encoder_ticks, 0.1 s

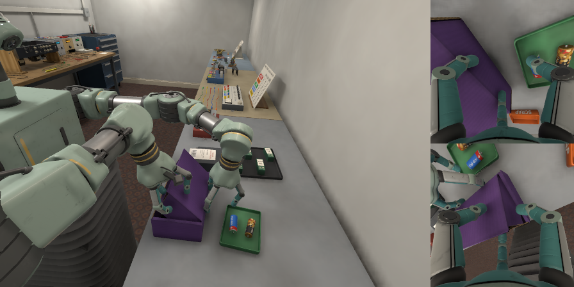R joints 111 30 -96 122 -119 94 41, 460 -71 152, 32 11 -94, -87 -37 -34, 63, tips 0 -39 146, 31 18 146, -38 22 146. L joints 96 1 -96 48 -115 117 6, 587 8 71, -14 1 -99, 99 -4 -14, 92, tips 0 54 147, 47 -27 146, -46 -27 146. Torso joints 249. Base. Camera 564 -460 576, 0 85 -53, 100 5 7
3315,2391,961,3431,696,3120,2516,63,0,-39,146,31,18,146,-38,22,146,3136,2056,957,2599,735,3375,2122,92,0,54,147,47,-27,146,-46,-27,146,249,0,0,2048

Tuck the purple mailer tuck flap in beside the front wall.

3321,2377,942,3482,639,3132,2580,61,0,-39,146,31,18,146,-36,20,146,3137,2057,958,2601,735,3374,2122,94,0,54,147,47,-27,146,-47,-30,146,249,0,0,2048
